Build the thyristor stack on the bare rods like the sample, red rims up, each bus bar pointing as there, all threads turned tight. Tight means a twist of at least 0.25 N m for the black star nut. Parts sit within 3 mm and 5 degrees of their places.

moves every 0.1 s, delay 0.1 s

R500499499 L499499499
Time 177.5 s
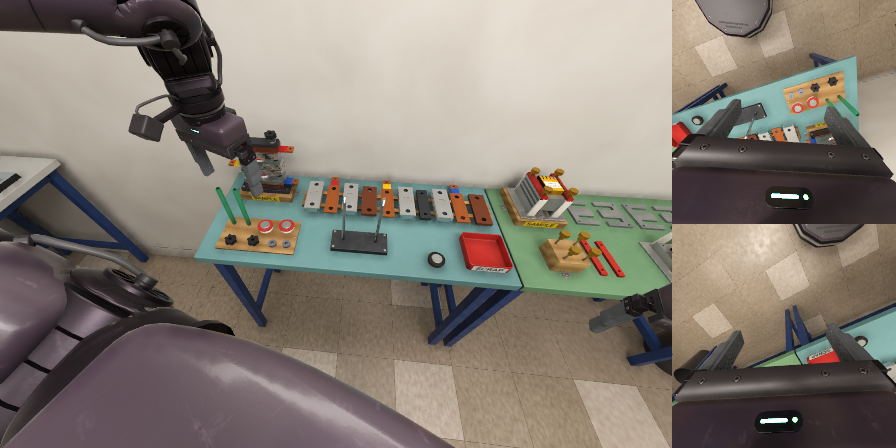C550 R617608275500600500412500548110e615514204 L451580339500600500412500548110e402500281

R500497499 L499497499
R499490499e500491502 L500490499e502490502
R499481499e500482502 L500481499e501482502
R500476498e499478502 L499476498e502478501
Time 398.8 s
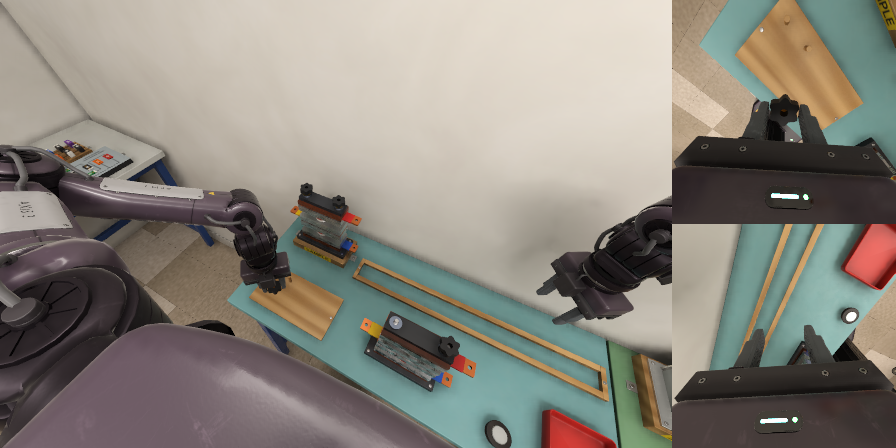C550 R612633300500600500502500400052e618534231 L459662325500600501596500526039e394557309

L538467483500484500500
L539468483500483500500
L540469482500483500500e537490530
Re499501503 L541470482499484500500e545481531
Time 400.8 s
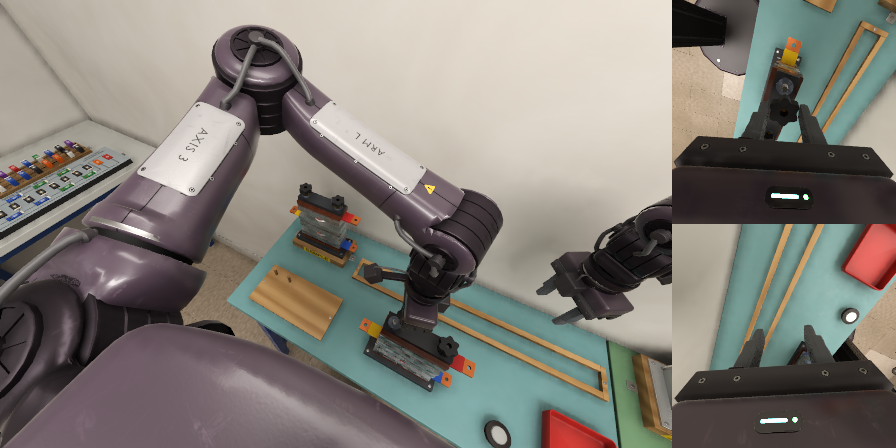C550 R611633300500600500502500400052e618534231 L535631294500600500525500597039e476533328

hold
hold
L498500500
L496501501
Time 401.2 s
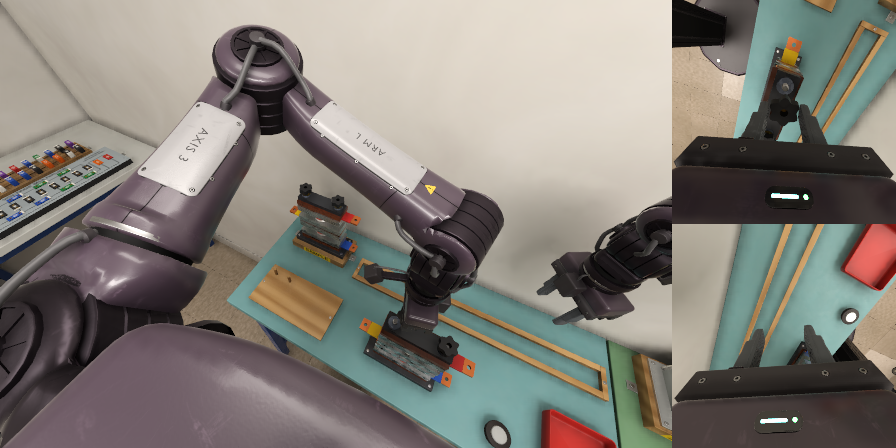C550 R611633300500600500502500400052e617534231 L535631294500600500526500597039e476532328

L492502501
L490504501
L489505501
L492505501
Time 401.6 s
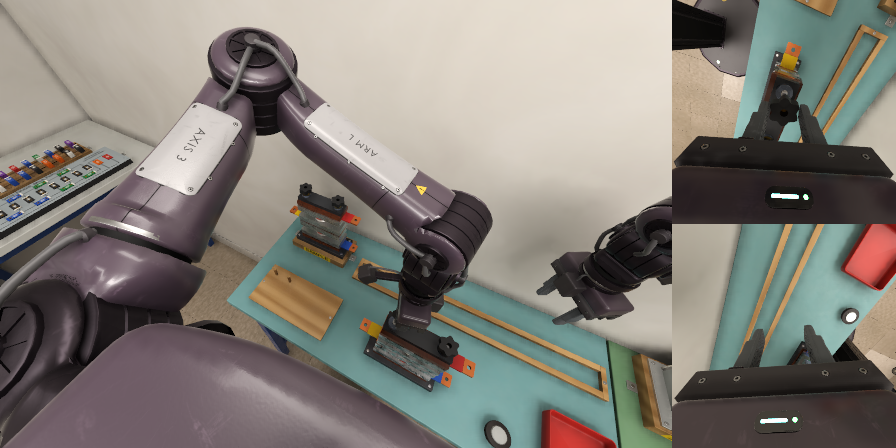C550 R611633300500600500502500400052e618534231 L532633295500600500526500597039e474533329

L496507501
L498508500
L499507499
L499506499
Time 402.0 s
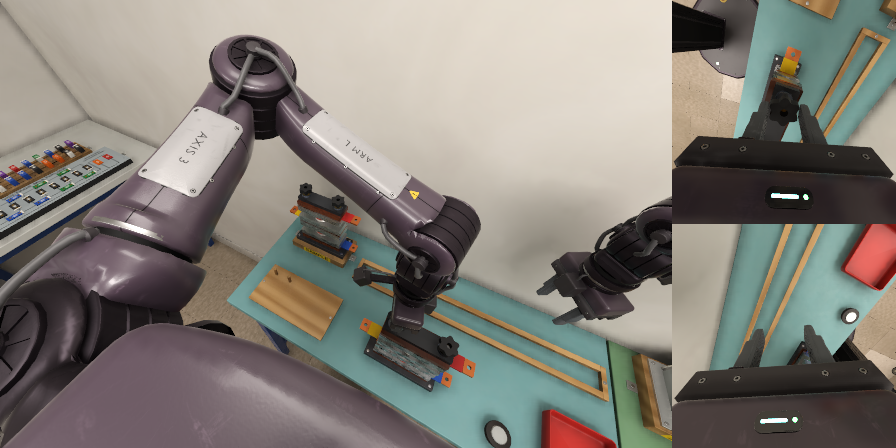C550 R611633300500600500502500400052e618534231 L531636296500600500526500597039e473535329

L498506500
L498504500e502500499
hold
hold
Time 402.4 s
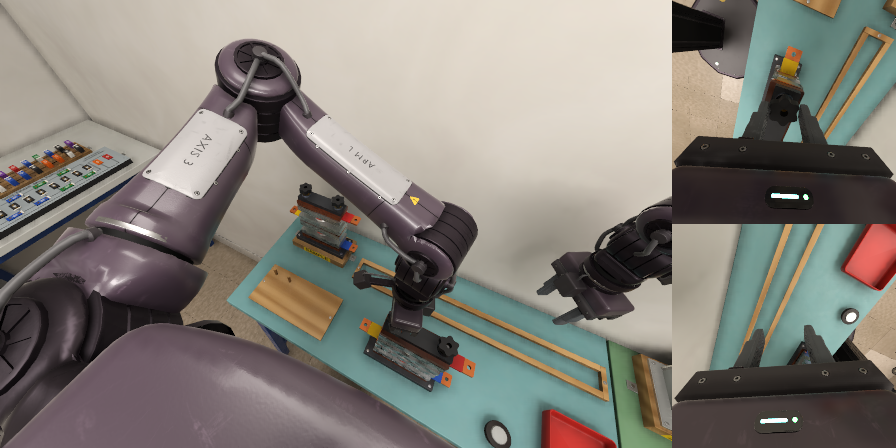C550 R611633300500600500502500400052e617534231 L531638295500600500526500597039e474536329

hold
hold
L498500500500521500500
L498500500500543500500
L498500500500550500500e505487495
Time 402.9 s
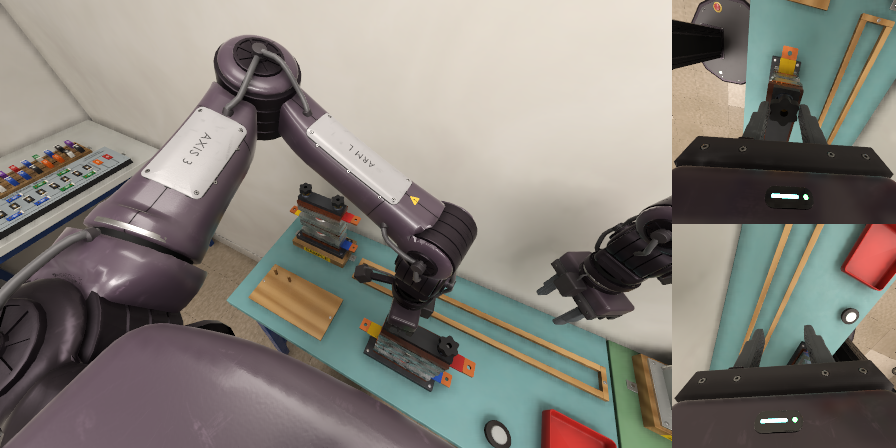C550 R611633300500600500502500400052e618534231 L531638296500600500547500589039e474535329

L498500500500550500500
L498500500500550500500
L498500500500550500500e505488494
L498500500500550500500
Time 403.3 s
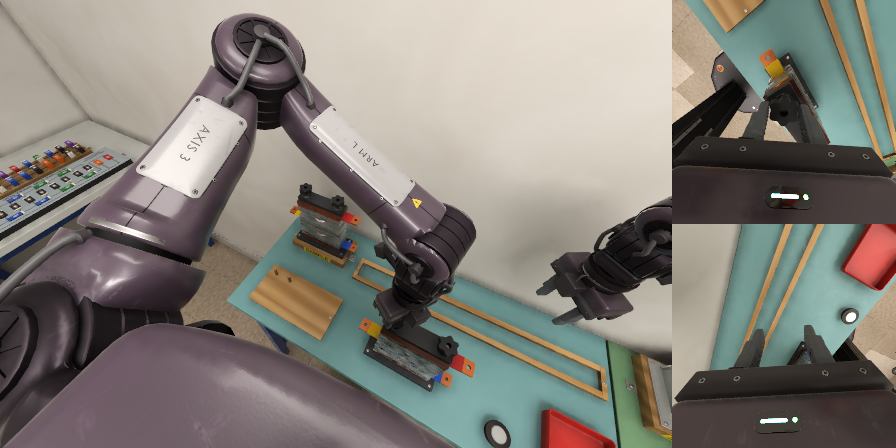C550 R611633300500600500502500400052e618534231 L531639296500600500595500531039e476530327

L498500500500550500500
L498500500500550500500e506487492
L498500500500550500500
L498500500500550500500
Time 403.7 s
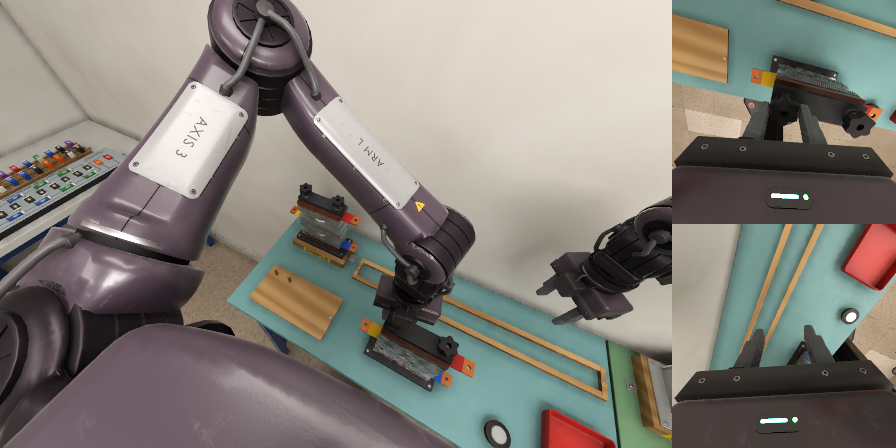C550 R611633300500600500502500400052e618534231 L531639296500600500590500456039e478524324

L498500500500550500500e506487490
L498500500500550500500
L498500500500550500500
L498500500500550500500e508488489
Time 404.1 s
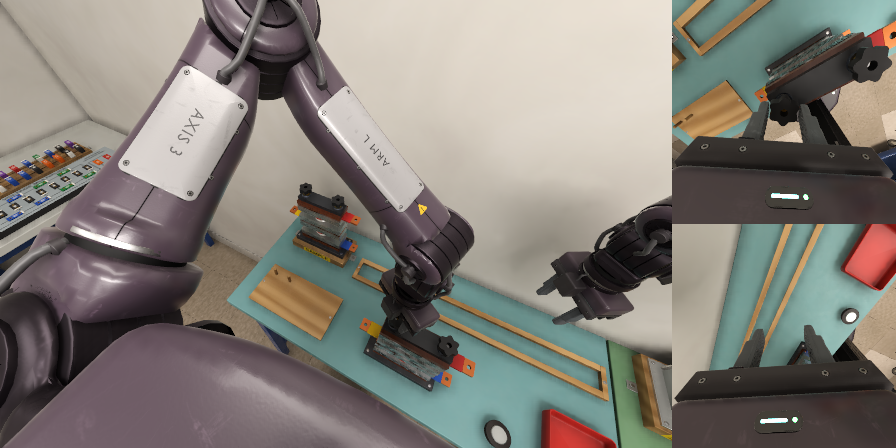C550 R611633300500600500502500400052e617534231 L531638296500600500535500406039e481518320

L498500500500550500500
L498500500500550500500
L498500500500550500500e508489486
L498500500500551500500e506493491
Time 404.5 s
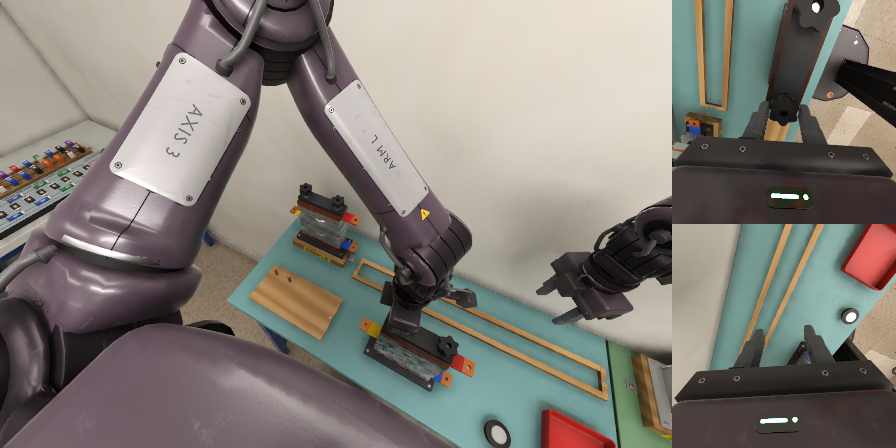C550 R611633300500600500502500400052e617534231 L531639296500600500459500409039e483513315

L498500500500550500500e503498497
L498500500500550500500e501501500
L498500500500551500500e502501499
L498500500500550500500e501501500
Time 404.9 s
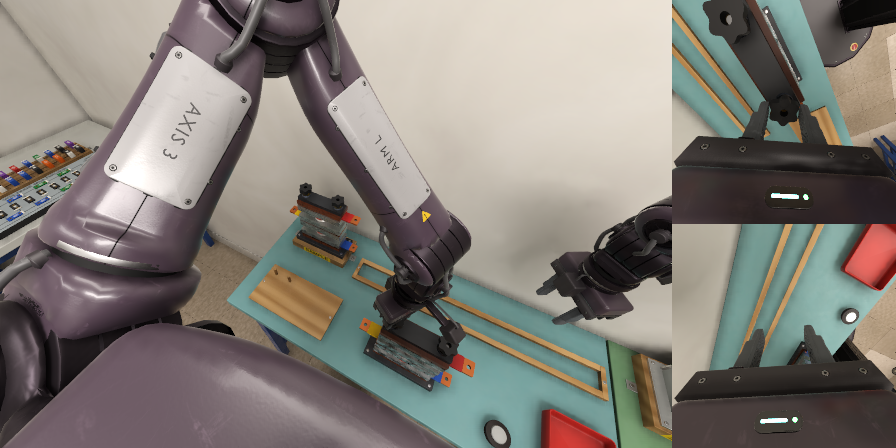C550 R611633300500600500502500400052e617534231 L531639296500600500407500463039e485510312

L498500500500547500513e501501500
L498500500500529500500
L498500500500510500500
L498500500500502500500
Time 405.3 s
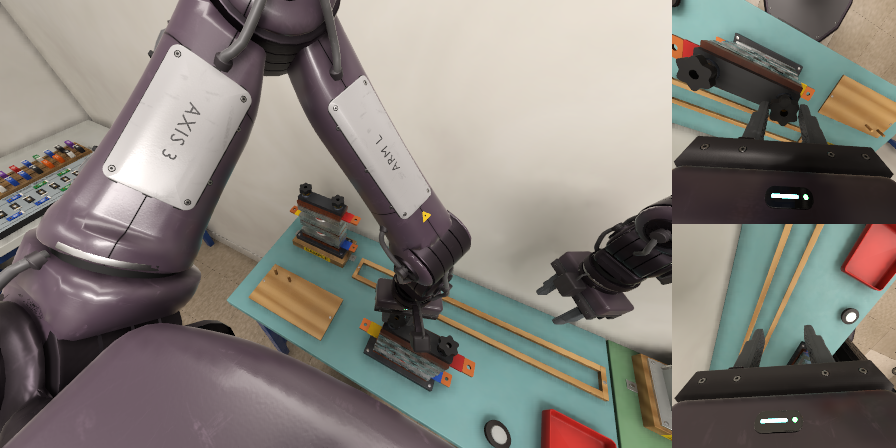C550 R611633300500600500502500400052e617534231 L531639296500600500401500517039e485510312

hold
hold
hold
hold
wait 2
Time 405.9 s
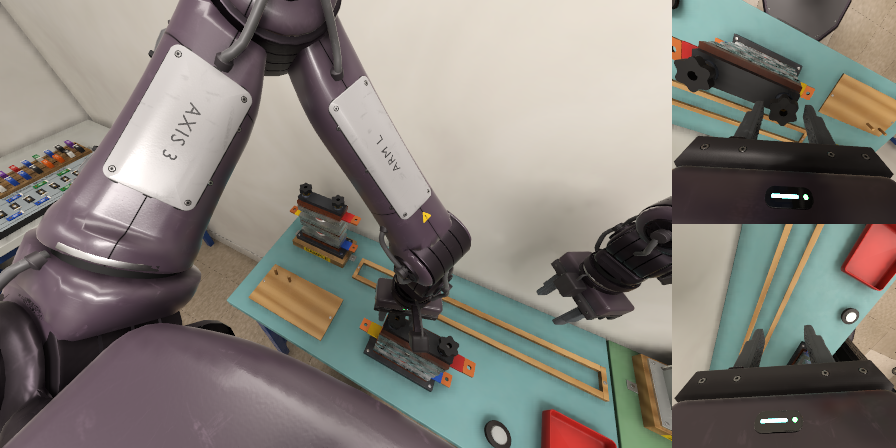C550 R611633300500600500502500400052e618534231 L531639296500600500402500518052e485510311

hold
hold
L497500500
L496500500
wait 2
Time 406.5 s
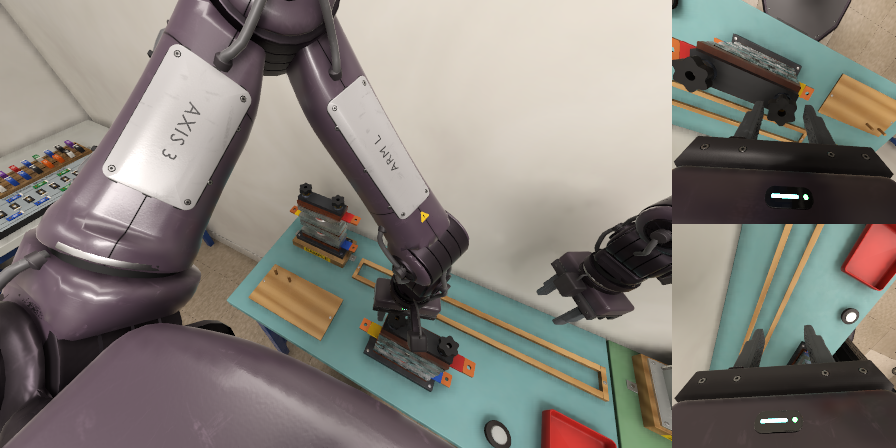C550 R611633300500600500502500400052e618534231 L530639296500600500402500517052e485510311

L499499499500478500500
L499499499500456500500
L499500500500449500500
L498500500500448500500
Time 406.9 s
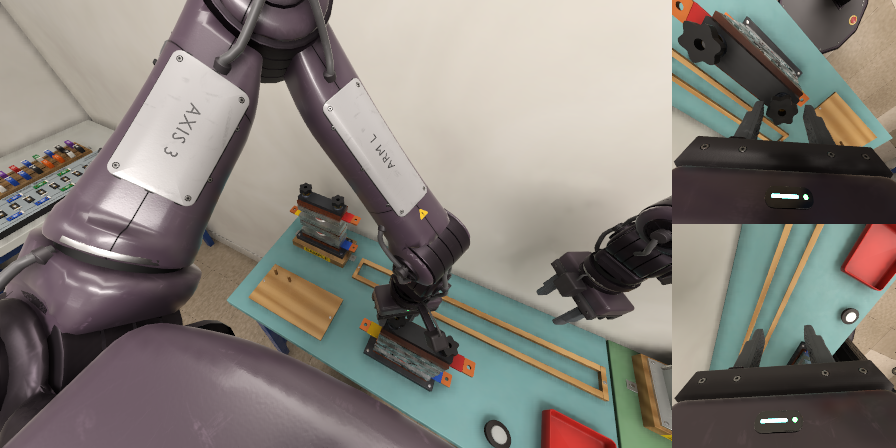C550 R611633300500600500502500400052e617534231 L530639296500600500403500475052e483512314

L498499499500448500500
L499499499500448500500e495513511
L499500499500448500500
L499500500501448500500
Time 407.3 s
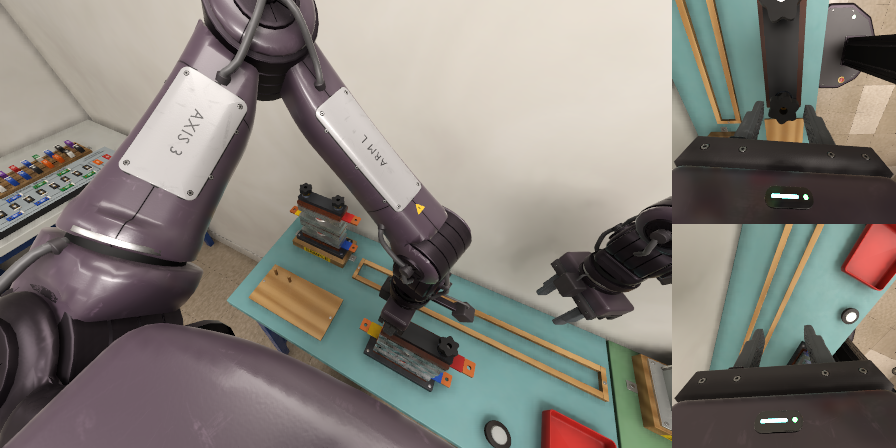C550 R611633300500600500502500400052e618534231 L530639296500600500460499408052e480520321

L499500500501448500500
L499499499500448500500e495512508
L498499499500448500500
L498499499500448500500
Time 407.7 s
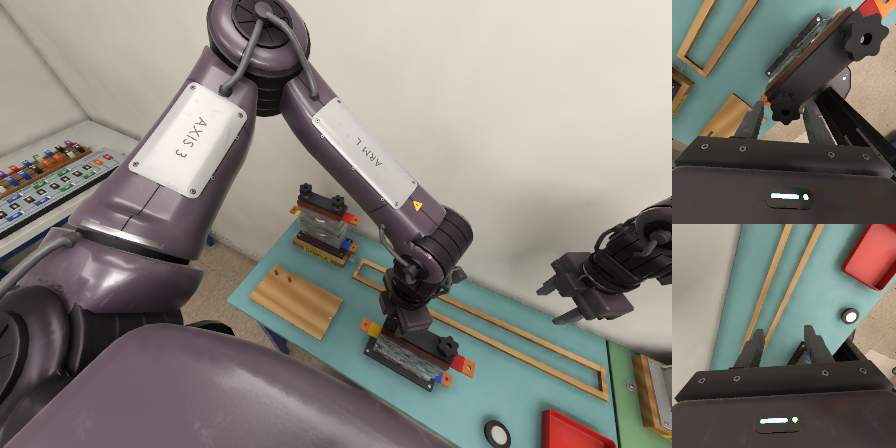C550 R611633300500600500502500400052e618534231 L530639296500600500529500404052e478525324

L498500499500448500500
L498500500501448500500e497512505
L499500500501448500500
L499499499500448500500
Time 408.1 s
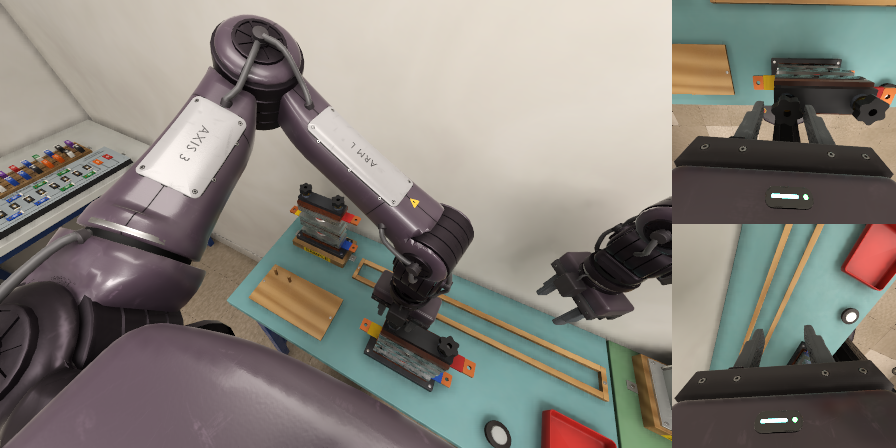C550 R611633300500600500502500400052e618534231 L530639296500600500589501454052e476530327

L498499499500448500500e495513506
L499500500500448500500
L499500500500448500500
L498500499500448500500e499511502
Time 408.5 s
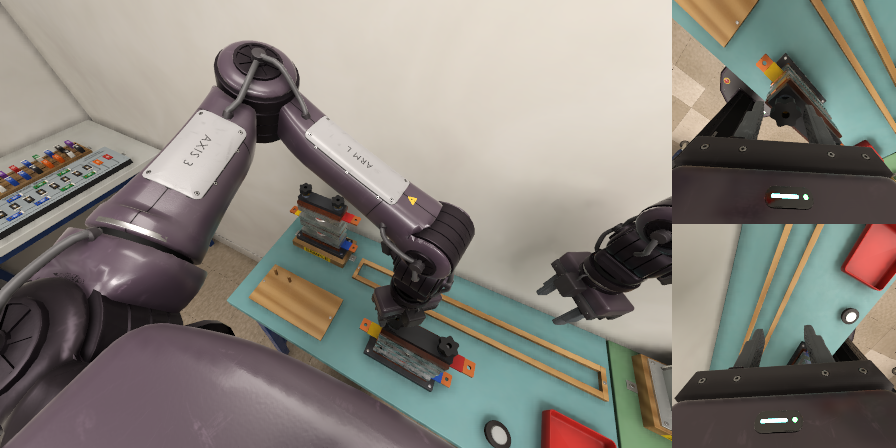C550 R611633300500600500502500400052e618534231 L530639296500600500595500532052e474537330

L498499499500448500500
L499499499500448500500e499504501
L499500499500448500500e502500499
L499500499501452500460
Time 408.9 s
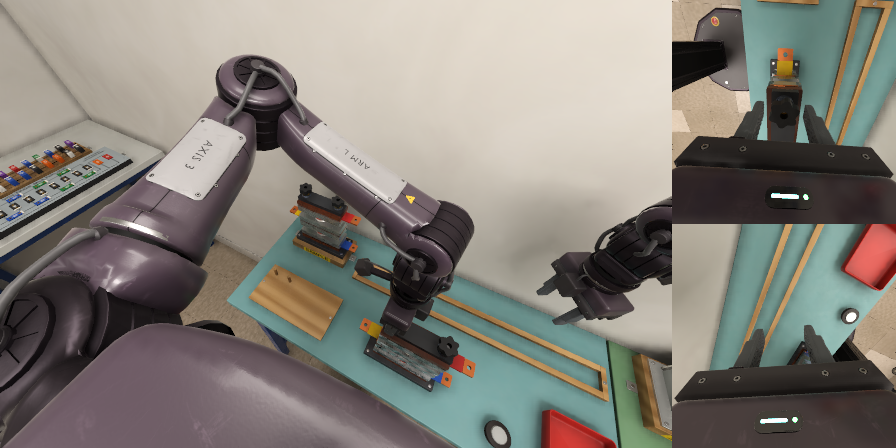C550 R611633300500600500502500400052e618534231 L530639296500600500543500590052e472540331

L498499499500470500460
L498499500500489500460
L498500500500498500460
L498500501500504500490
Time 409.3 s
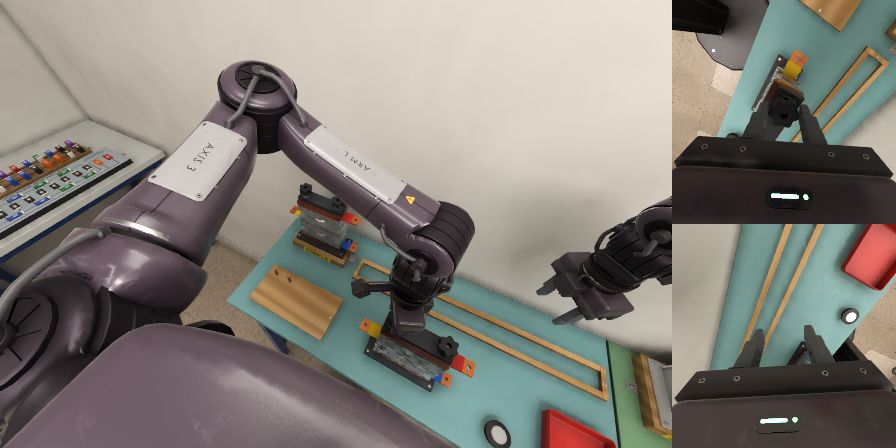C550 R611633300500600500502500400052e618534231 L530639296500600500507500600039e472542331

L498500500500524500490e502491498
L498500500500545500490
L498500500500553500500
L498500499500554500500
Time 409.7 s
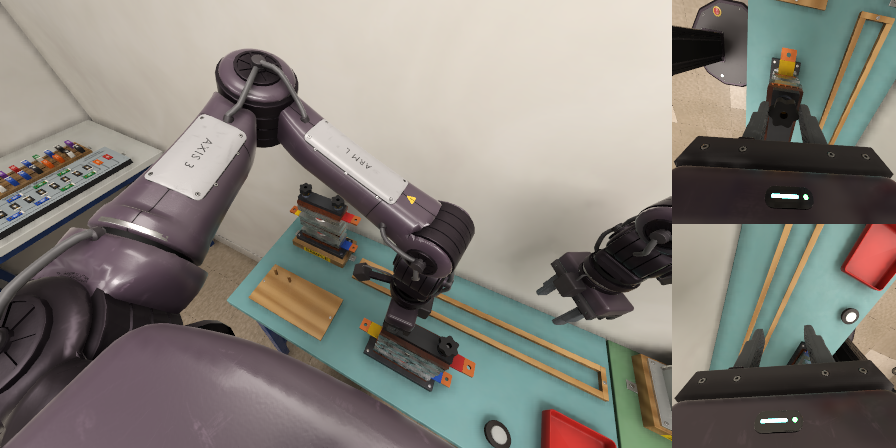C550 R611633300500600500502500400052e618534231 L530639296500600500551500586039e473539330

L498500499500554500500e505486495
L498500499500554500500
L497500498500555500500
L497500498500555500500e504487495
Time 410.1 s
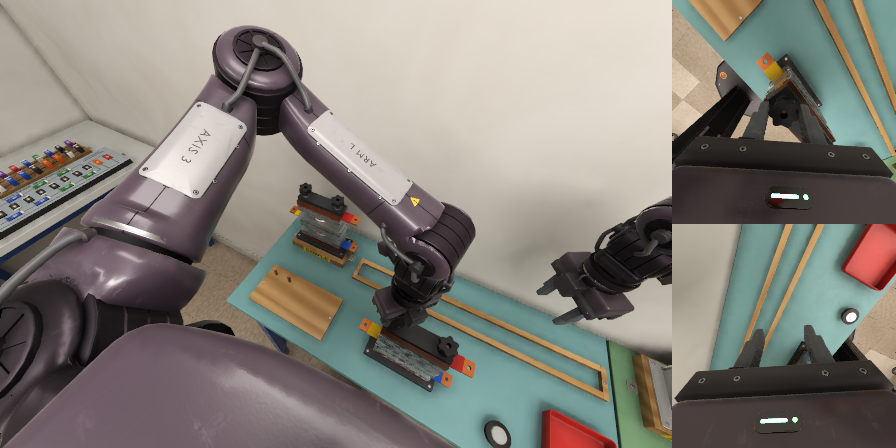C550 R611633300500600500502500400052e617534231 L531639296500600500598500521039e475533328

L496500498500554500500
L495500498500554500500e505486493
L495500498500554500500e505485492
L494500498500555500500e505486492
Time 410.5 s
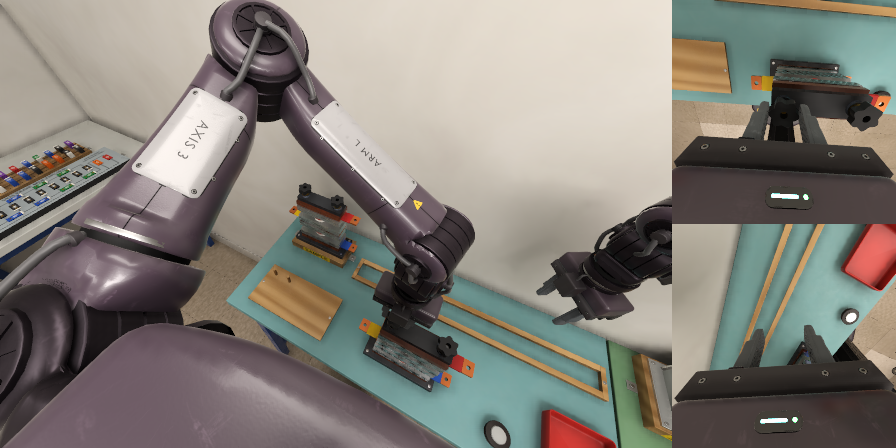C550 R611633300500600500502500400052e617534231 L531639296500600500581500442039e476527325

L494500498500555500500e505487492
L493500499500554501500e506487491
L493500499500554501500e507487490
L493500500500554501500e507487490
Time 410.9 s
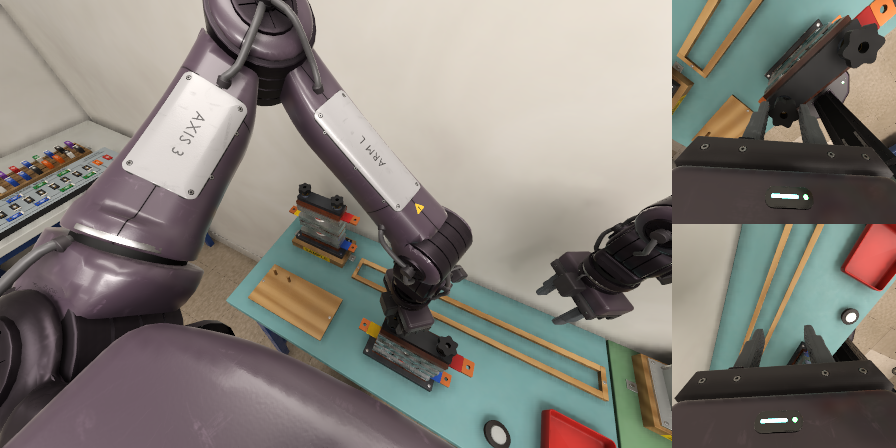C550 R611633300500600500502500400052e617534231 L531639296501600500511500401039e479520321

L493500500500554501500e508487489
L493500501500555501500e508487487
L493500502501554501500
L493500502501554501500
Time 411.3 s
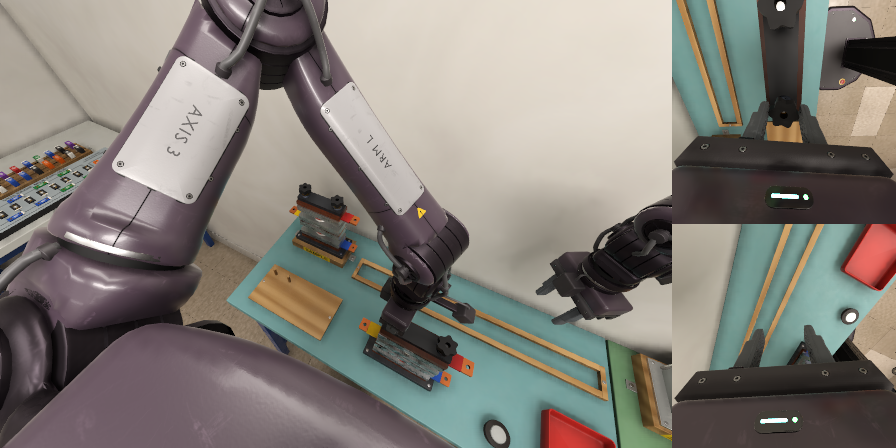C550 R611633300500600500502500400052e617534232 L531639295501600499434500425039e481514317

L494500503501554501500e506495493
L494500503501554501500e505497495
L495500503501554500500
L495500503501550500513
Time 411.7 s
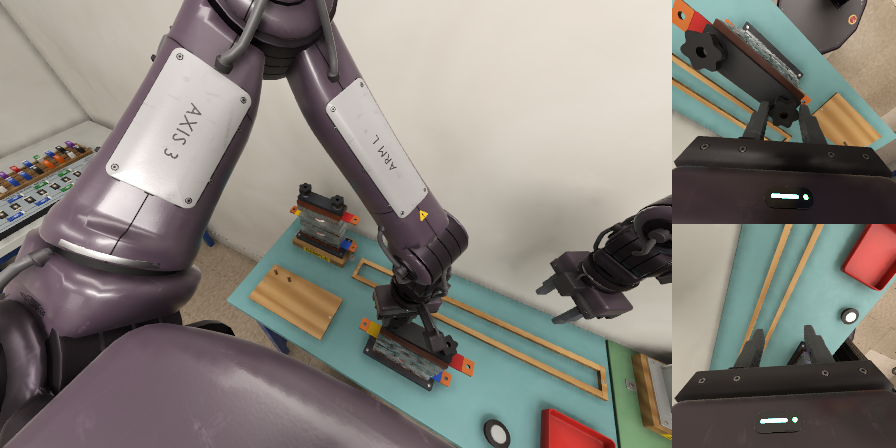C550 R611633300500600500502500400052e617534232 L530639295500600499400500499039e484511313

L496500503501531500500
L496500503501511500500
hold
hold
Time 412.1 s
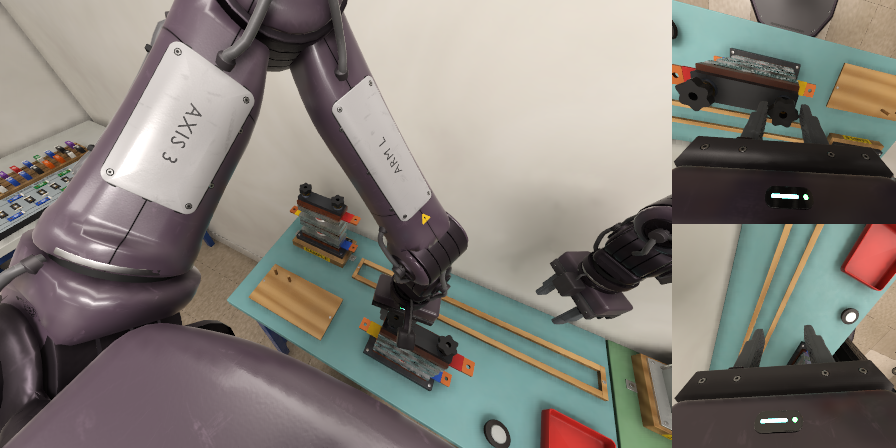C550 R611633300500600500502500400052e617534232 L530639296499600499407500537049e486509310

L499499500501500499500
hold
hold
hold
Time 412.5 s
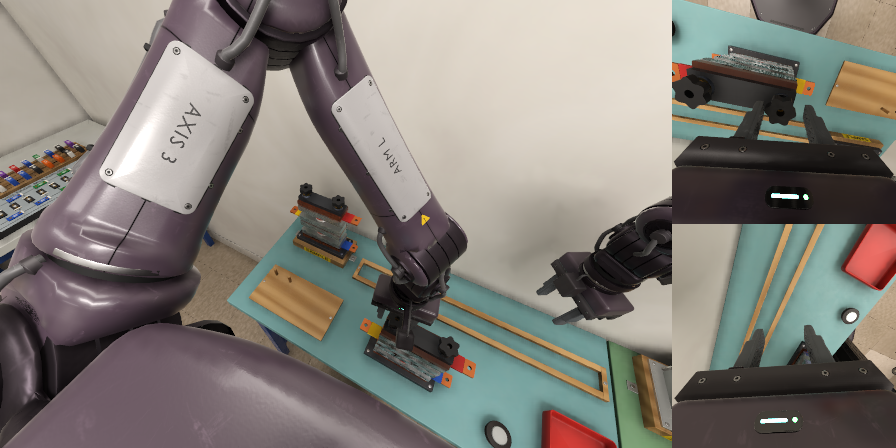C550 R611633300500600500502500400052e618534231 L530639296500600500407500537052e486508309

hold
hold
L498500500500477500500
L499500499500454500500
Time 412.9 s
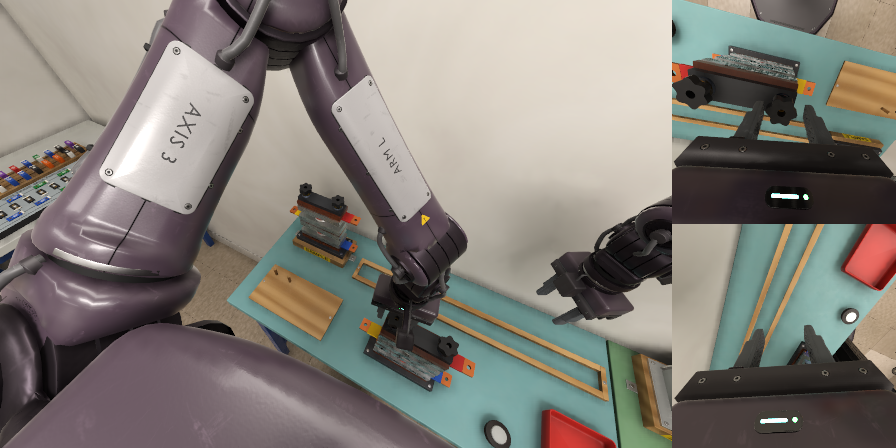C550 R611633300500600500502500400052e617534231 L530639296500600500405500532052e486508309

L499499499500447500500
L498499500500446500500e493512513
L499500500500446500500
L499500499500446500500
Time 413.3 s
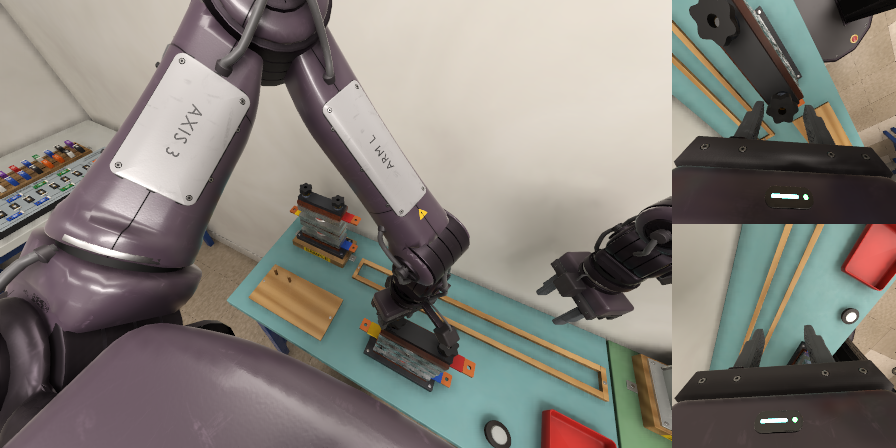C550 R611633300500600500502500400052e618534231 L530639296500600500412500453052e483513315

L498499499500445500500
L498499499500446500500e494513511
L499500500501446500500
L499500500501446500500
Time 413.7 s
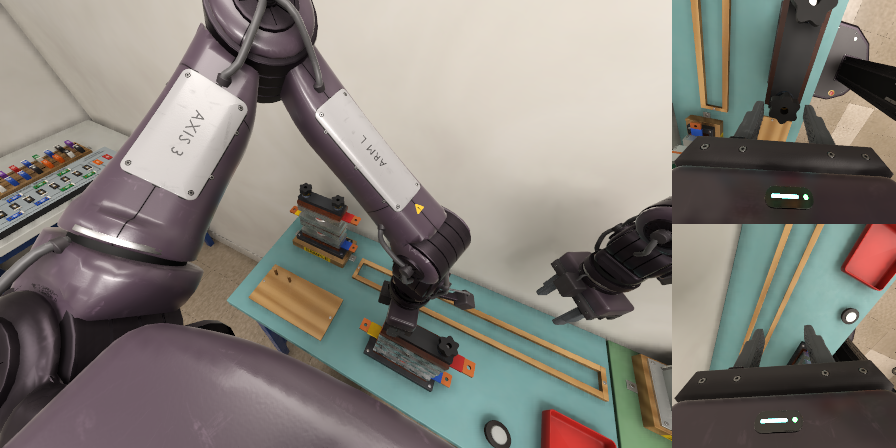C550 R611633300500600500502500400052e618534231 L530639296500600500475500403052e480519321

L499499499500446500500
L499499499500446499500e494513508
L498500499500446500500
L498500499500447500500
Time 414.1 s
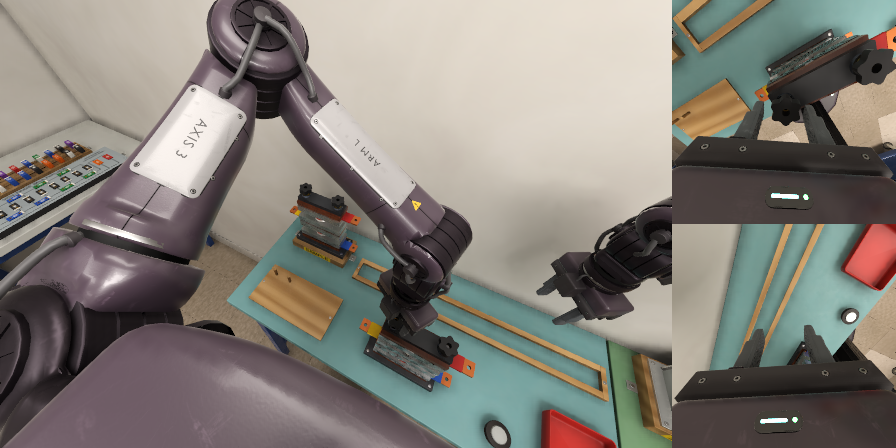C550 R611633300500600500502500400052e618534231 L530639296500600500555500417052e477526325

L499499500501446500500
L498499500500446500500e497513505
L498500499500446500500
L498500499500446500500
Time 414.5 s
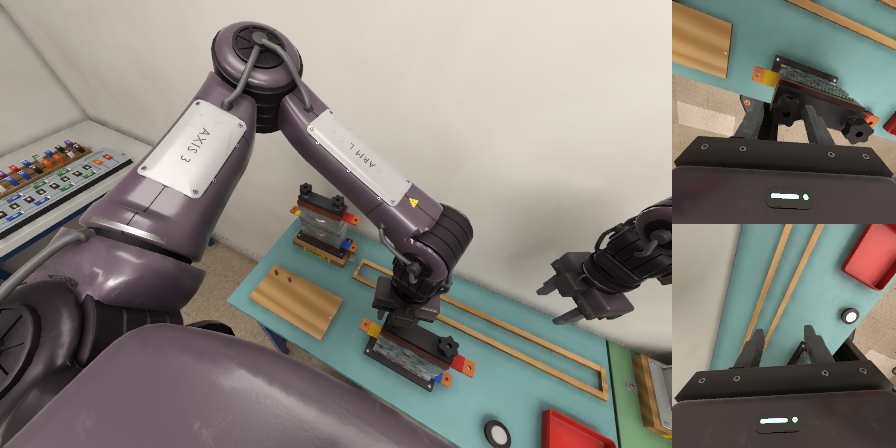C550 R611633300500600500502500400052e618534231 L530639296500600500599500484052e475532328

L499500499500446500500e497513504
L499499500500446500500
L499499500500446500500
L499499499500446500500e498512503
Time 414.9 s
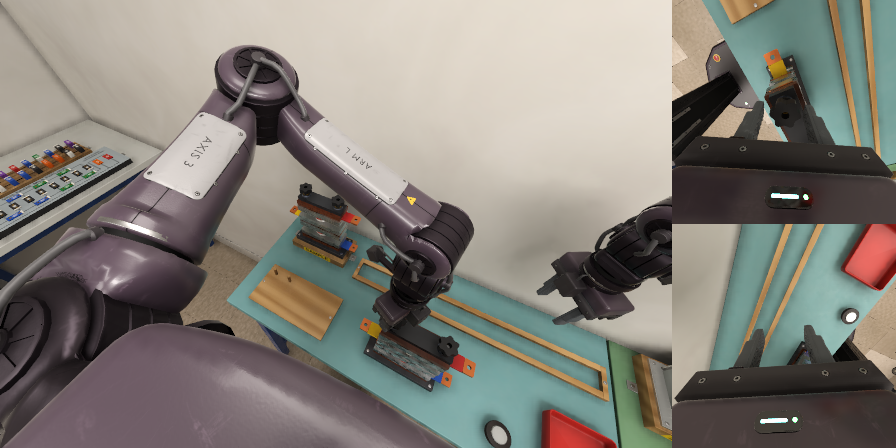C550 R611633300500600500502500400052e618534231 L530639296500600500578500562052e473538330

L498500499500446500500e501504500
L498500499500450500460e500498500
L498500499500469500460
L499499499500489500460
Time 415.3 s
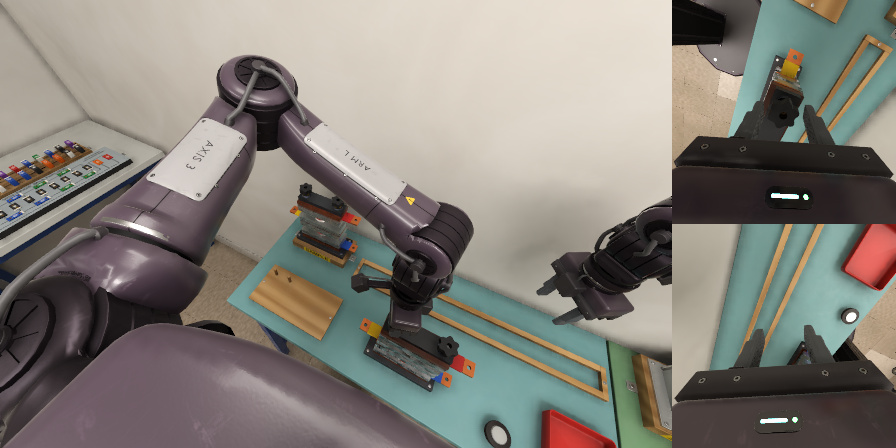C550 R611633300500600500502500400052e618534231 L530639296500600500514500599052e473540331

L499499500
L498499500500504500500
L498500500500524500460
L498500500500544500490e503488497
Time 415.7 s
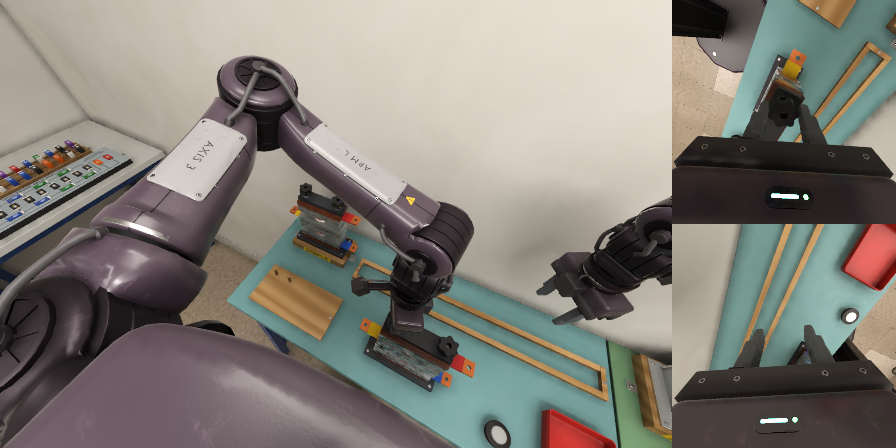C550 R611633300500600500502500400052e618534231 L530639296500600500517500599039e473540331

L498500500500553500490
L498500499500555500490
L498500499500554500500e505487495
L497500499500554500500
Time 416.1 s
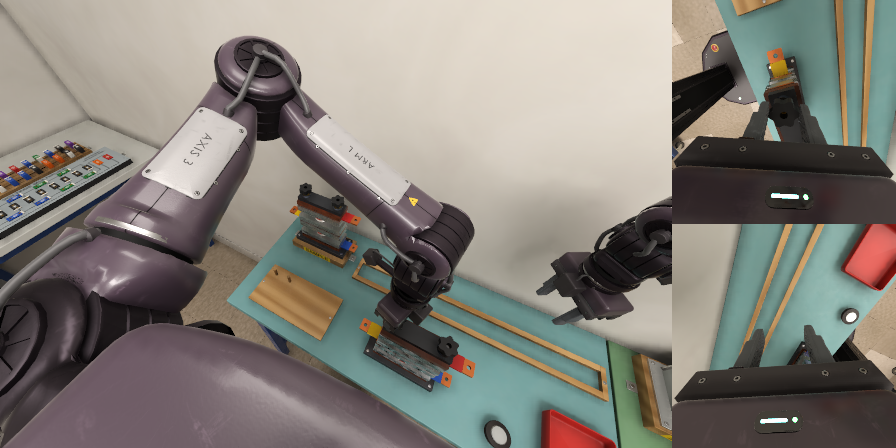C550 R611633300500600500502500400052e617534231 L530639296500600500582500557038e474535329

L497500498500555500500
L496500498500555500500e505486494
L496500498500554499500e505485493
L495500498500554500500e505486493
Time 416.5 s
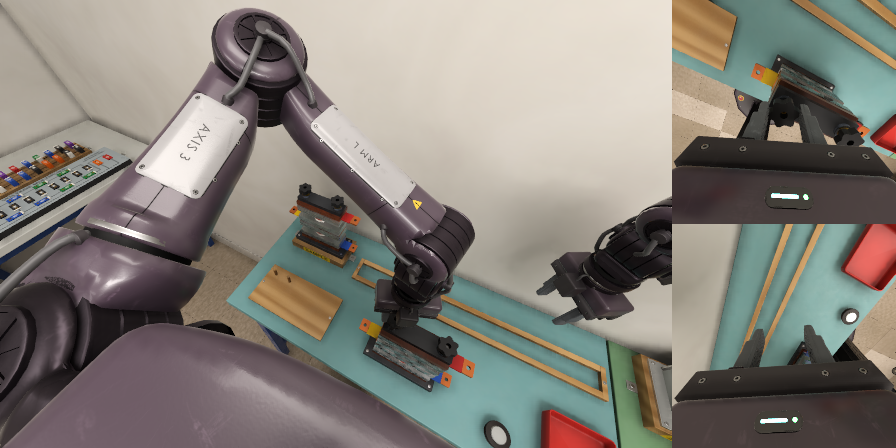C550 R611633300500600500502500400052e617534231 L531640296500600500594500467038e477527325

L495500498500555500500e505487492
L494500498500555500500e505487492
L494500499500554500500e505487492
L494500499499554500500e505487491
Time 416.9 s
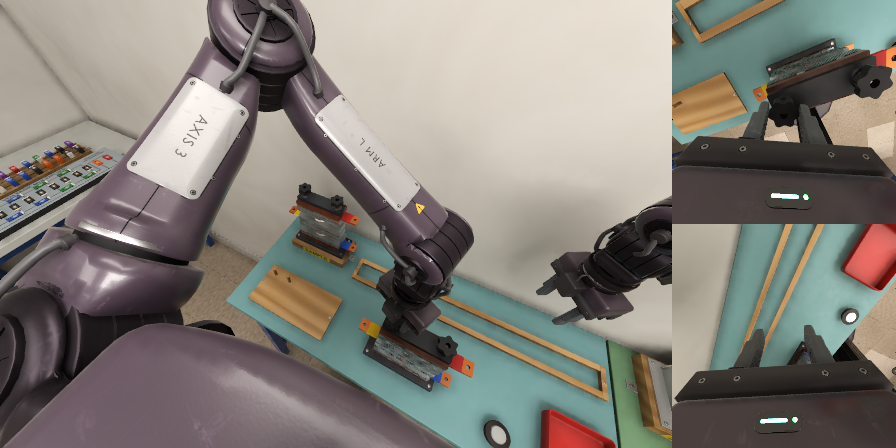C550 R611633300500600500502500400052e617534231 L531639296500600501548500412038e478523323

L493500499499554501500e506487490
L493500500500554501500e506487489
L493500500500554501500e508488488
L493500501500554501500e508488488
